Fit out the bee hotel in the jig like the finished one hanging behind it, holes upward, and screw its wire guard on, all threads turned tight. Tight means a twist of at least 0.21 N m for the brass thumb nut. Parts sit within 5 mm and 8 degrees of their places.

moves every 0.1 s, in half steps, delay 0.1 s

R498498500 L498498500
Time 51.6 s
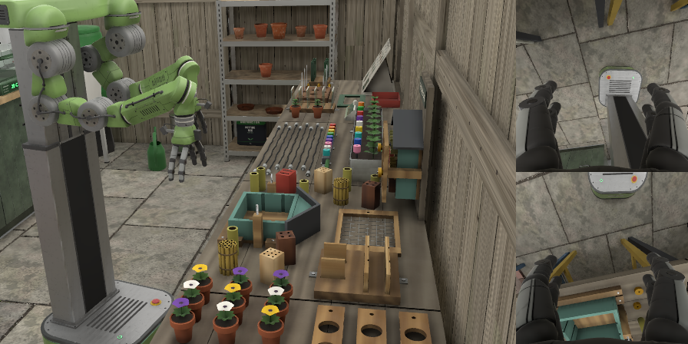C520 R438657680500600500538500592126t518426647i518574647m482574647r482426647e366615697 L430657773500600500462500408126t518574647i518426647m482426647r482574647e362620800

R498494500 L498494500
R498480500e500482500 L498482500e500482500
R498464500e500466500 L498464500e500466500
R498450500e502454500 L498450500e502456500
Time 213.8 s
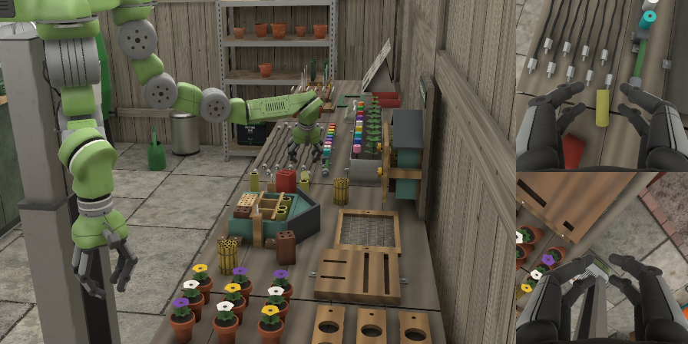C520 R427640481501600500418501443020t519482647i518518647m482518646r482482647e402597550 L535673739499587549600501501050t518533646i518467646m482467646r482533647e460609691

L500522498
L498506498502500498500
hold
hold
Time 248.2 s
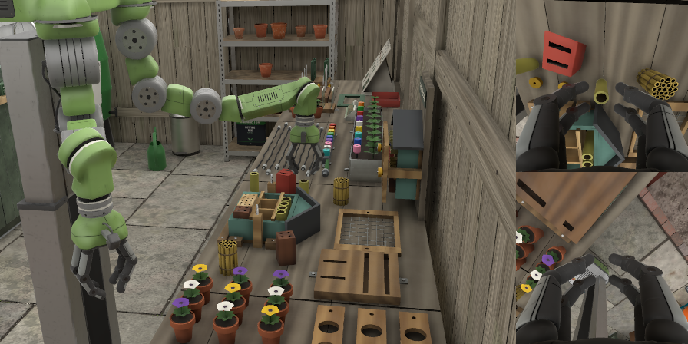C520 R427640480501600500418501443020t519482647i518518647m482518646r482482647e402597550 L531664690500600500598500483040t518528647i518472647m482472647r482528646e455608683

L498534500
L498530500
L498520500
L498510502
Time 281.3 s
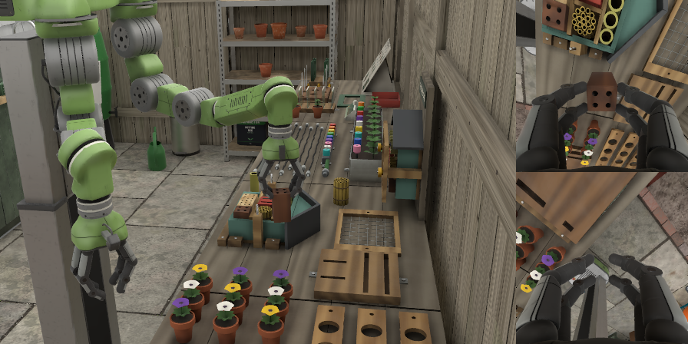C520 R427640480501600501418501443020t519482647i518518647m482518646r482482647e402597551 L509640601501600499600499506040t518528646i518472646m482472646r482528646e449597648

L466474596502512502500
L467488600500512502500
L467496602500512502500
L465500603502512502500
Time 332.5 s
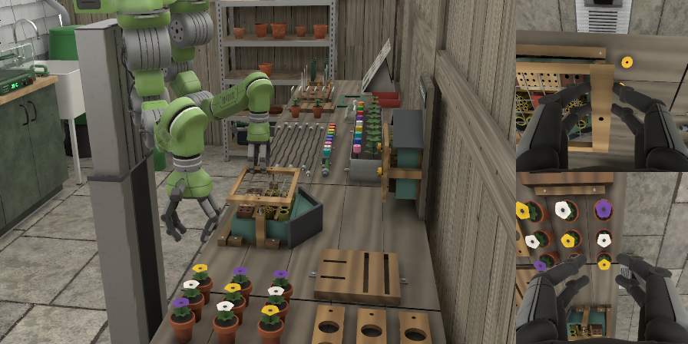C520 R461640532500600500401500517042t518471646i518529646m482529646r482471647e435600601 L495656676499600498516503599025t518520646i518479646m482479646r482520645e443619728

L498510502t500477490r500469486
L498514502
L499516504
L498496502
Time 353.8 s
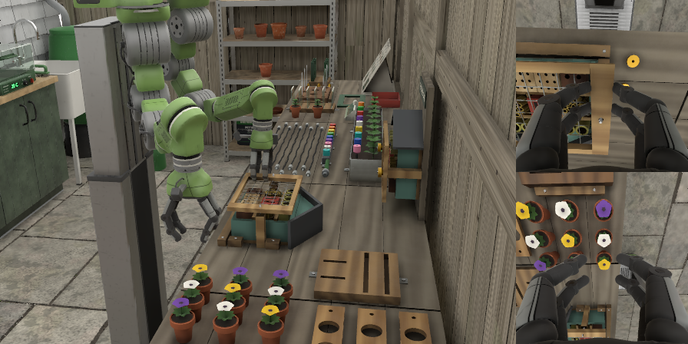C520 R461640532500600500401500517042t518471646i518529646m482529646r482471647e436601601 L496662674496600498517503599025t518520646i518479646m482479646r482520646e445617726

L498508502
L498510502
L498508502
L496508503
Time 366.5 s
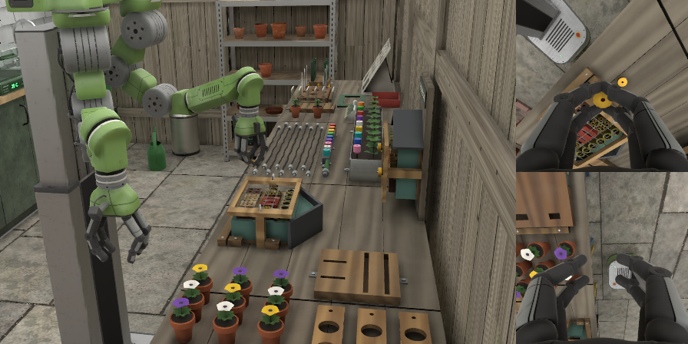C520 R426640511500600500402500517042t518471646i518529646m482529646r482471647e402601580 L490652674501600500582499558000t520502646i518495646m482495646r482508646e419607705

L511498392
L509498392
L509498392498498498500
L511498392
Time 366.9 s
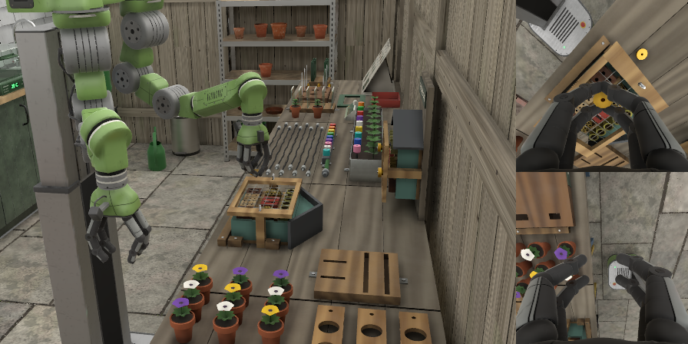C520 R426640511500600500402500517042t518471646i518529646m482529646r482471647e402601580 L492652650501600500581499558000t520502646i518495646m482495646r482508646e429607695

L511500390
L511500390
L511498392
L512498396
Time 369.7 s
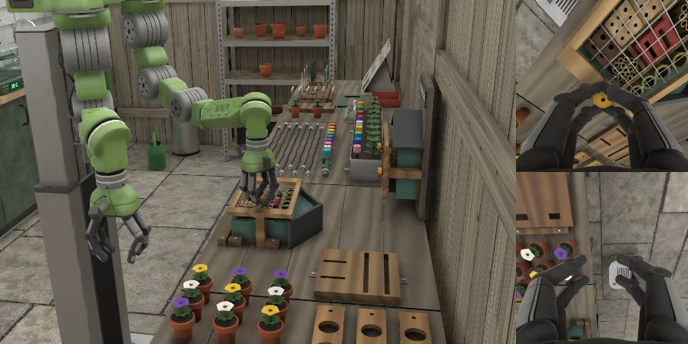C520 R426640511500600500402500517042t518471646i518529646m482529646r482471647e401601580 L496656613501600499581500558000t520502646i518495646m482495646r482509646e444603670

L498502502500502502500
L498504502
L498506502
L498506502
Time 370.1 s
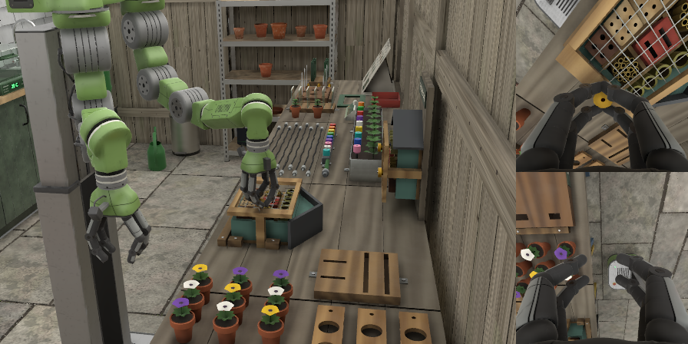C520 R426640511500600500402500517042t518471646i518529646m482529646r482471647e401601580 L496657613500600500582500558000t520502646i518495646m482495646r482509646e444603670

L498506502
L498504502
L498504502
L498504502
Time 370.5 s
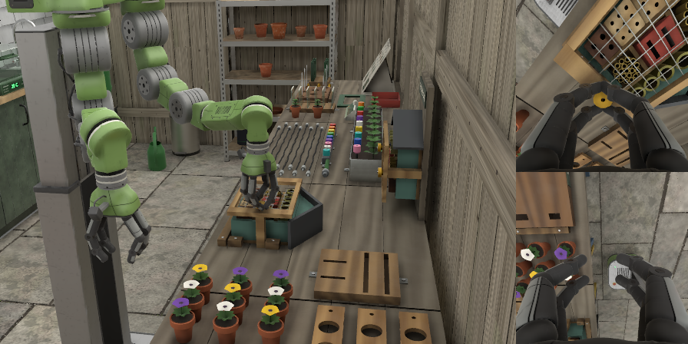C520 R426640511500600500402500517042t518471646i518529646m482529646r482471647e401601580 L496659613500600500582500558000t520502646i518495646m482495646r482509646e444603670

hold
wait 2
Lt499495497i500509495m500509496r500490496
Lt499503499i500501498m500500498r500497498
Lt499511500i500491500m500491500r500505500
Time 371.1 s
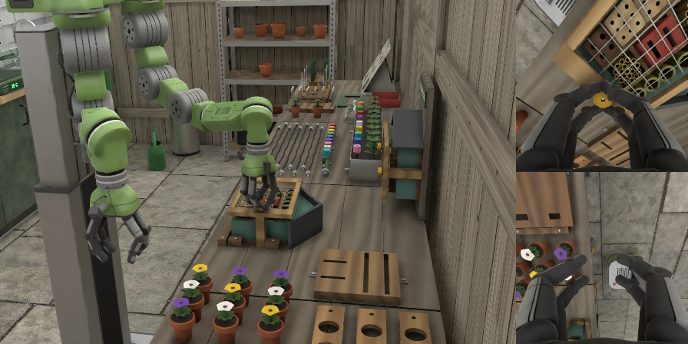C520 R426640511500600500402500517042t518471646i518529646m482529646r482471647e401601580 L496659613500600500582500558000t520504646i518495646m482495646r482509646e444604670

Lt499513501i500488501m500488501r500508501
Lt498513501i500487501m500488501r500509501
Lt499509501m500493501
Lt499502500i500498500m500498500r500502500
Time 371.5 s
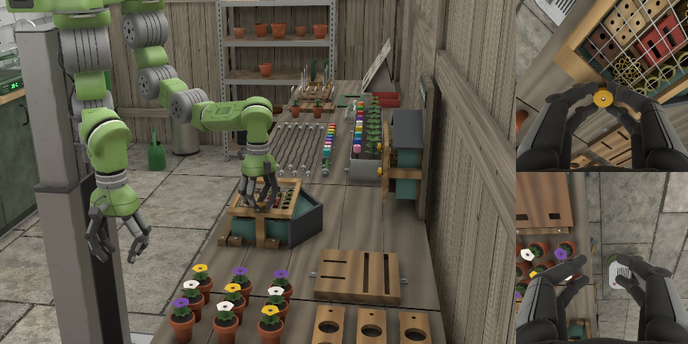C520 R426640511500600500402500517042t518471646i518529646m482529646r482471647e401601580 L496659613500600500582500558018t519518647i518483647m482484646r482516647e444604670

Lt500499500
Lt500498500
hold
Lt500499500
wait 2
L496482503t500506500i500494500m500495500r500505500
L498466509t500508500i500492500m500492500r500508500
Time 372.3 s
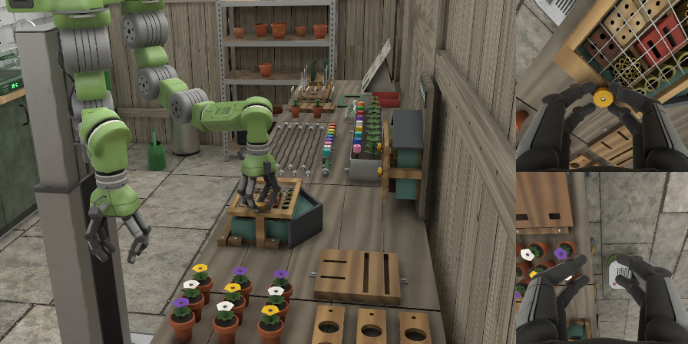C520 R426640511500600500402500517042t518471646i518529646m482529646r482471647e401601580 L496658613500600500582500558021t518519647i518482647m482482647r482518647e444603670

L504462540500508500500m500493500r500507500
L509468576500518500500
L512480600500528500500i500499500
L512490612500536500500
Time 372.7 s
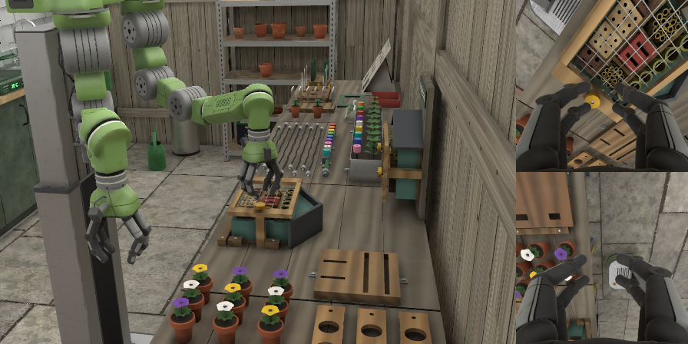C520 R426640511500600500402500517042t518471646i518529646m482529646r482471647e401601580 L498651629500600499590500544034t518525647i518475647m482475647r482525647e441603678

L513498618502542502500
L513500616502546502500
L513500614502548500500
L515500615502546500500
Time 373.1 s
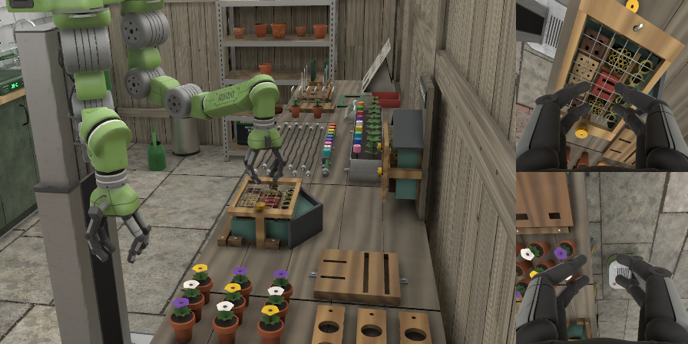C520 R426640511500600500402500517042t518471646i518529646m482529646r482471647e402601580 L500651650500600499599500517034t518525647i518475647m482475647r482525647e436604691

L515500615502544500500
L513502616502540500500
Re500502500 L513508616502532502500e483488538
L512518610502524502500
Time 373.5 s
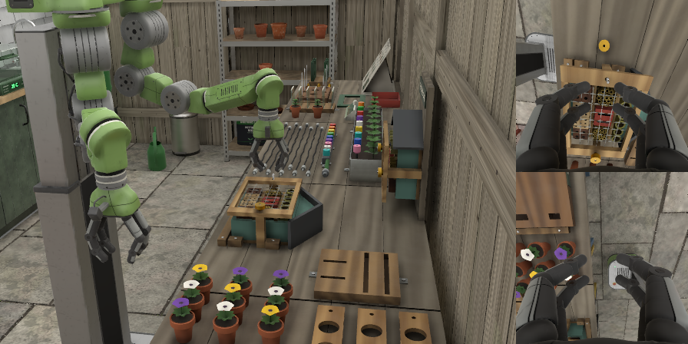C520 R426640511500600500402500517042t518471646i518529646m482529646r482471647e402601580 L504652674500600500599500488034t518525647i518475647m482475647r482525647e432603700

L509550586502514500500
L505584558
L502600528
L500596510
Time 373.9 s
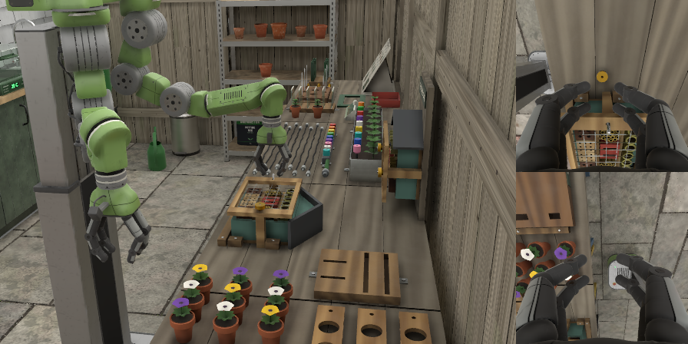C520 R426639511500600500402500517042t518471646i518529646m482529646r482471647e402601580 L505667687499600500598501482034t518525647i518475647m482475647r482525647e431608704

L500574502
L498548500
L498524500
hold
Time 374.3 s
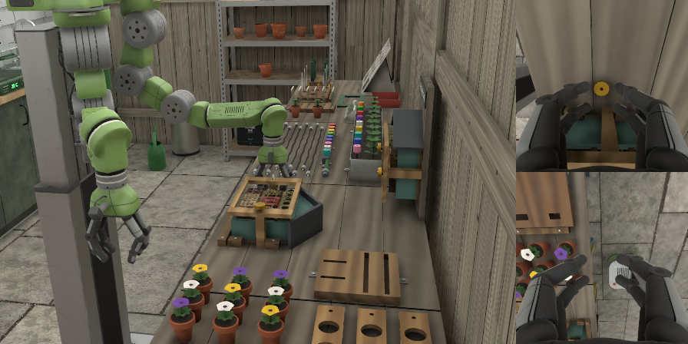C520 R426640511500600500402500517042t518471646i518529646m482529646r482471647e402601580 L505679687500600500598500482034t518525647i518475647m482475647r482525647e430613704

hold
hold
L498508502
L496516503498498500500
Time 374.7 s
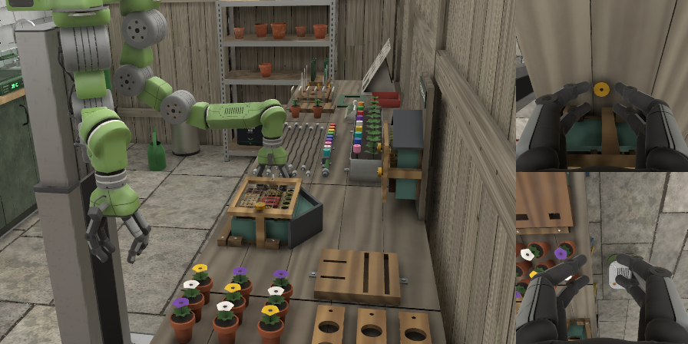C520 R426640511500600500402500517042t518471646i518529646m482529646r482471647e402601580 L505680687500600500598500482034t518525647i518475647m482475647r482525647e430613704

L496528501
L498534500
L498530500
L498522502500500498500
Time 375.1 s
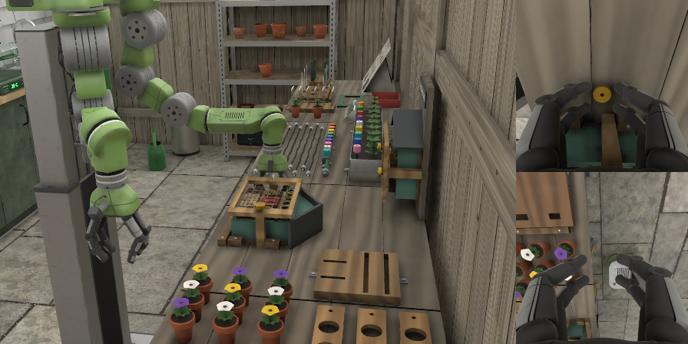C520 R426640511500600500402500517042t518471646i518529646m482529646r482471647e402601580 L505687687499600500599501483034t518525647i518475647m482475647r482525647e431615704

L498510502
L498502502
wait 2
Lt500495500i500505500m500505500r500494500
hold
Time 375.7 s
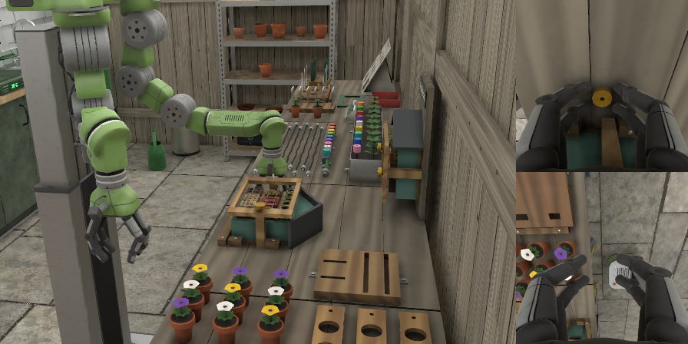C520 R426640511500600500402500517042t518471646i518529646m482529646r482471647e402601580 L505688687500600500599500483032t518524647i518476647m482476647r482524647e430616704

Lt500495500i500505500m500505500r500494500
Lt500495500i500505500m500505500r500494500
Lt500495500i500505500m500505500r500494500
Lt500495500i500505500m500505500r500494500
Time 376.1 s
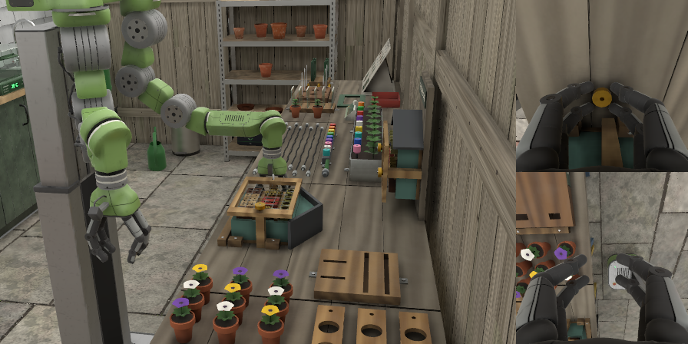C520 R426640511500600500402500517042t518471646i518529646m482529646r482471647e402601580 L505688687500600500599500483018t518517647i518482647m482482647r482516647e430616704

Lt500495500i500505500m500505500r500494500
Lt500495500i500505500m500505500r500494500
Lt500495500i500505500m500505500r500494500
Lt500495500i500505500m500505500r500494500
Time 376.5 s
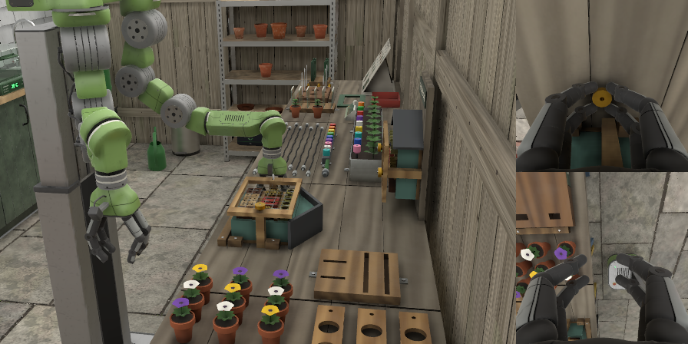C520 R426640511500600500402500517042t518471646i518529646m482529646r482471647e402601580 L505688687500600500599500483007t518511647i518487647m482488647r482510647e430616704

Lt500500499i500501500m500505500r500499500
Lt500497498i500506497m500505498r500494497
Lt500493497i500511495m500509495r500489494
Lt500492497m500509495r500488494
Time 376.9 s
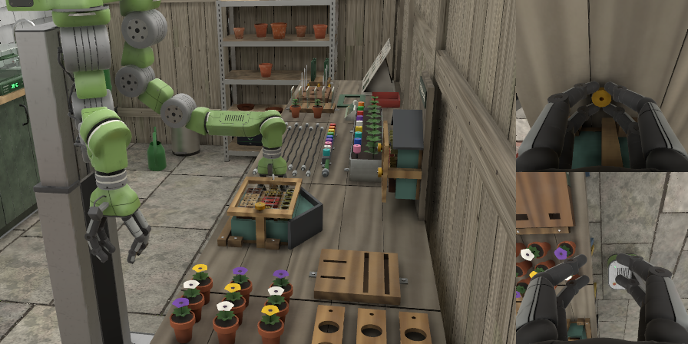C520 R426640511500600500402500517042t518471646i518529646m482529646r482471647e402601580 L505688687500600500599500483005t518510646i518489646m482490646r482508647e430616704

L498492502t500494498i500508497m500506497r500492497
L498478502m500504499r500495498
L498454502
L498428502
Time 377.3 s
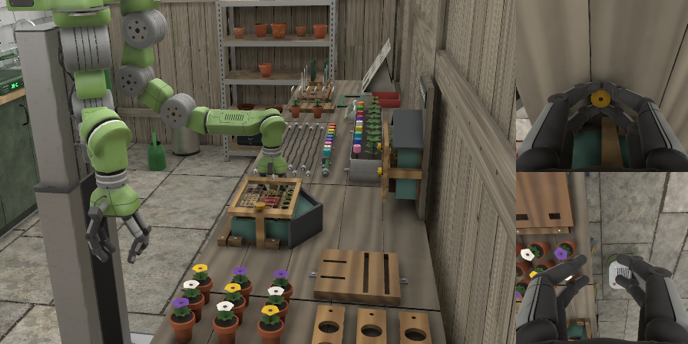C520 R426640511500600500402500517042t518471646i518529646m482529646r482471647e402601580 L505685687500600500599500483004t519509646i518489646m482491646r482506646e430614704

L498410500t500494497i500509496m500506497r500494497
L500398498i500511496m500507497r500493497
L499400494500486502500t500493497i500512495m500508497r500491496
L500412488500462502500m500509496r500490495
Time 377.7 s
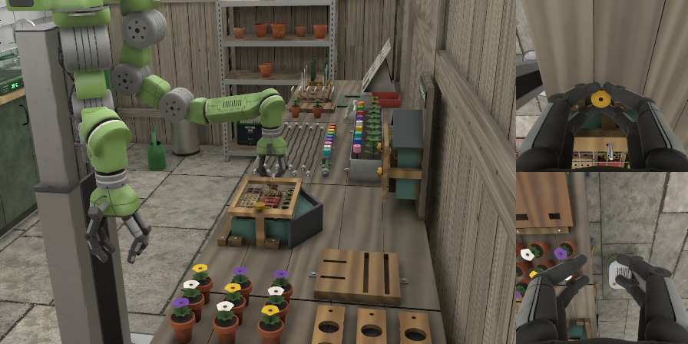C520 R426640511500600500402500517042t518471646i518529646m482529646r482471647e402601580 L505665687501600500599499484000t519507645i518492645m482492645r482506646e430608704

L500430478500444502500i500508496
L501444463498434500500
L500464451498434500500
L501490445500438502500e518498480
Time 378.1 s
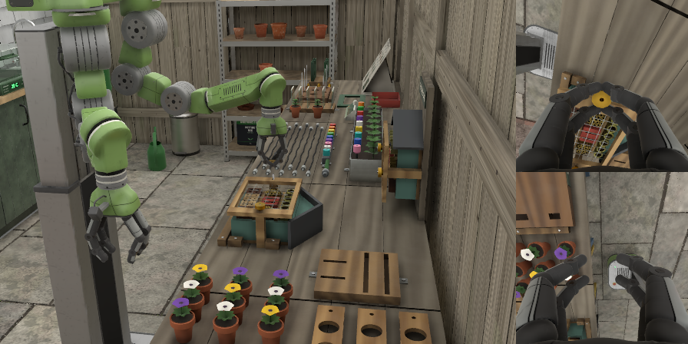C520 R426640511500600500402500517042t518471646i518529646m482529646r482471647e402601580 L505651680501600499597499526000t519506645i518492645m482493645r482506646e433605702

L501508453500448502500e515504483
L499514474500462500500
L498512490498478500500
hold
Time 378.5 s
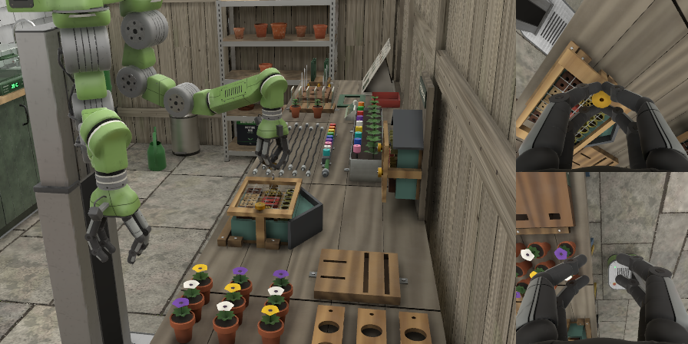C520 R426640511500600500402500517042t518471646i518529646m482529646r482471647e402601580 L506653672500600500582500557000t519506645i518492645m482493645r482506646e435606699

hold
hold
hold
L498502502
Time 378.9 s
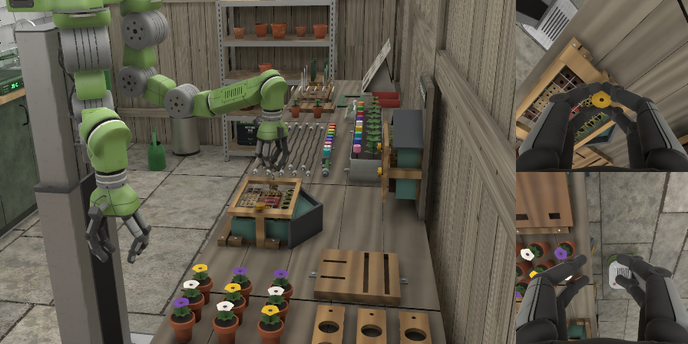C520 R426640511500600500402500517042t518471646i518529646m482529646r482471647e402601580 L506653672500600499581501558000t519506645i518492645m482493645r482506646e435606699

L498506502
L498508502
L498508502
L498508502
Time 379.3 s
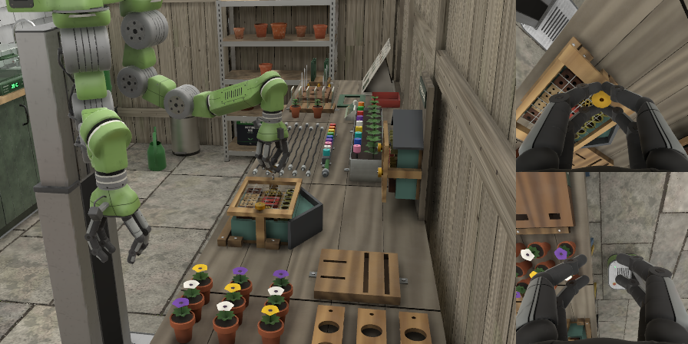C520 R426640511500600500402500517042t518471646i518529646m482529646r482471647e402601580 L506655672500600499581501558000t519506645i518492645m482493645r482506646e435607699

L498508502
L498508502
L498508502
L498510502
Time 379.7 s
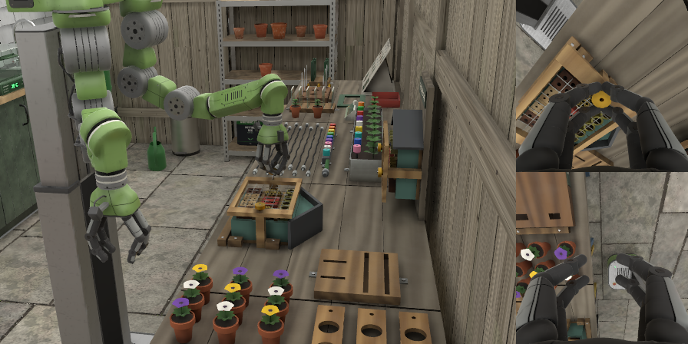C520 R426640511500600500402500517042t518471646i518529646m482529646r482471647e402601580 L506657672500600499581501558000t519506645i518492645m482493645r482506646e435608699

L498510502
L498506502500500498500
L498504502
L498504502
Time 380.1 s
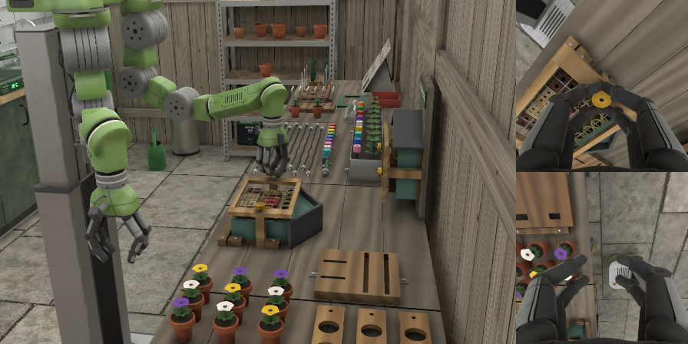C520 R426640511500600500402500517042t518471646i518529646m482529646r482471647e402601580 L506659672501600499581500558000t519506645i518492645m482493645r482506646e434609699

hold
hold
hold
R507498513500494500500t500504500i500495500m500496500r500505500
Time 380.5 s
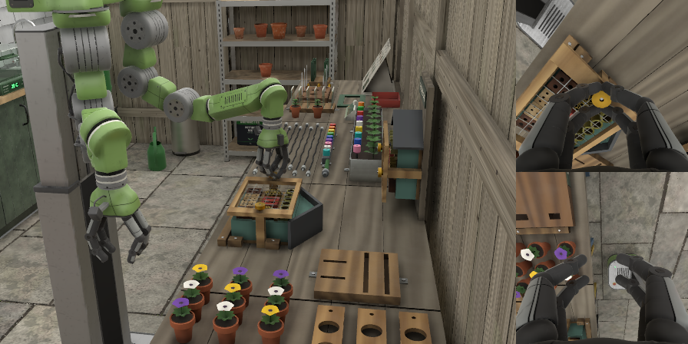C520 R426640511500600500401500517041t518471646i518529646m482529646r482472647e402601580 L506659672501600499581500558000t519506645i518492645m482493645r482506646e434610699

R520498527500484500500
R538498545500470500500t500504500i500495500m500496500r500505500
R552498565500460500500t500504500i500496500m500496500r500504500
R562498577500452500500t500500501i500499500m500499500r500501500
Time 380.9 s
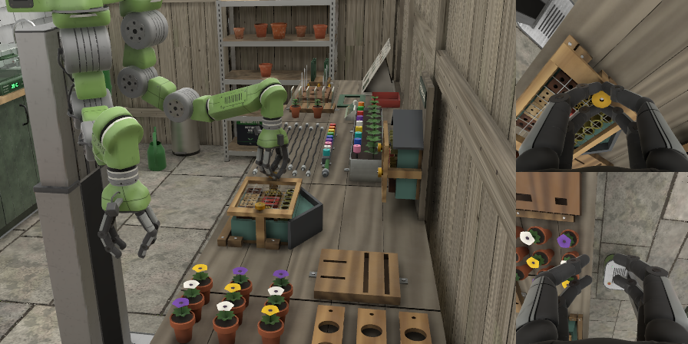C520 R434640520500600500400500497031t518476646i518523646m482524646r482477647e403601586 L506659672501600499581500558000t519506645i518492645m482493645r482506646e434610699

R567498580500448500500t500503499i500494498m500494498r500507498
R567498582500446500500t500502500i500498500m500499500r500501500
R567498580502446498500t500503499i500497499m500497499r500504499
R567498580502448498500t500506498i500492498m500492498r500508497
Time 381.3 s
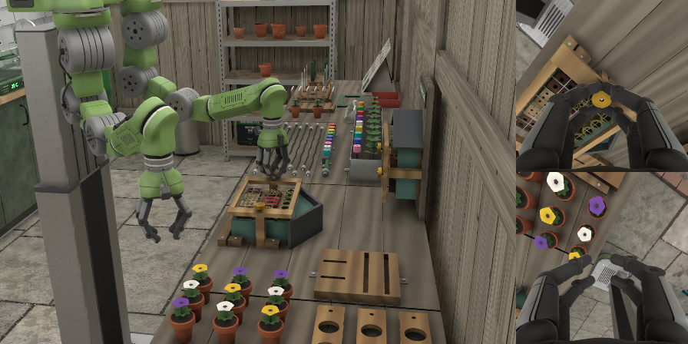C520 R451640539500600499411499455024t518479646i518519645m482520645r482481646e404601595 L506659672501600499581500558000t519506645i518492645m482493645r482506646e434610699

R567500582502448500500t500500501i500500501m500500501r500501500
R564500585502446500500t500503499i500495499m500496499r500504499
R562498586502446500500t500498501i500505502m500504502r500494502e510504518
R558498588502448500500t500498501e512506518
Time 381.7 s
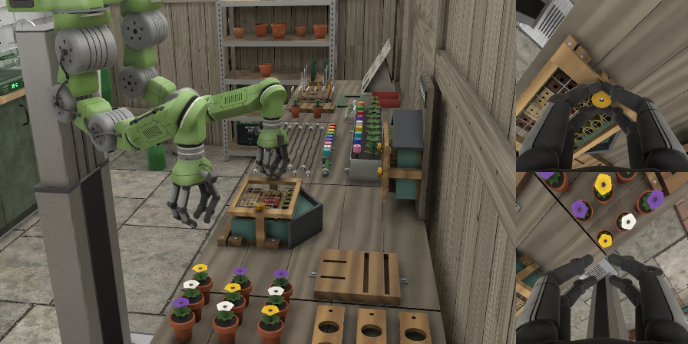C520 R465640557499600499436499423021t518481646i518518646m482519646r482482646e405600600 L506659672501600499581500558000t519506645i518492645m482493645r482506646e434610699

R558498588502448498500
R555498591502448498500
R551500592502448500500i500501500
R549498594502446500500
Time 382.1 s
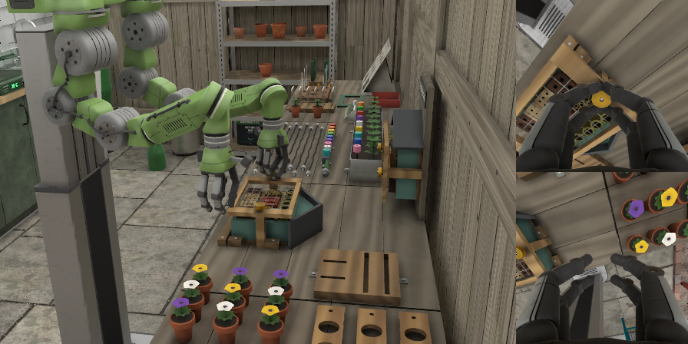C520 R477640577499600500470499405026t518479647i518521647m482521647r482479646e408600604 L506659672500600499581500558000t519506645i518492645m482493645r482506646e434610699

R549498594502446498500
R547500595500448498500
R547502595500448500500
R547508593502448500500
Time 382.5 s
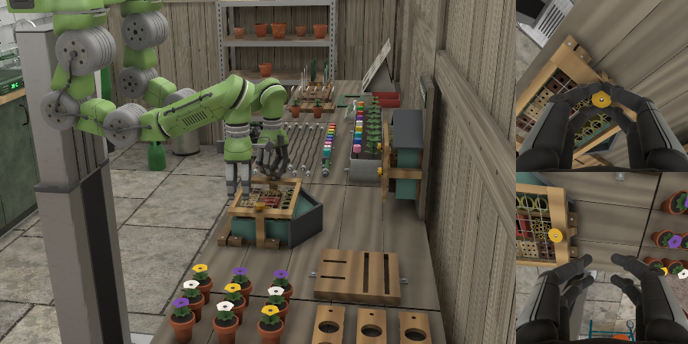C520 R488640597499600499510499401026t518479647i518521647m482521647r482479646e414599608 L506659672501600499581500558000t519506645i518492645m482493645r482506646e434610699

R544516589502448500500
R538534578502450498500
R531548563502454498500e522512516
R518546537502466498500e510508508
